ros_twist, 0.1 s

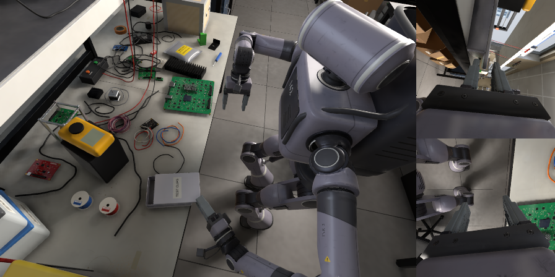R 327 -48 902, -3 20 -98, 99 17 0, 70. L 376 340 803, 72 -69 -1, 2 0 100, 28. Camera 355 573 1536, 6 -56 -82, -98 -20 7

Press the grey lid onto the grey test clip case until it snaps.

right_twist: {linear: {x: 0.000, y: 0.000, z: 0.000}, angular: {x: 0.00, y: 0.00, z: 0.00}}
right_gripper: {position: 0.070}
left_twist: {linear: {x: -0.051, y: 0.046, z: 0.029}, angular: {x: 0.32, y: -0.04, z: -0.17}}
left_gripper: {position: 0.028}
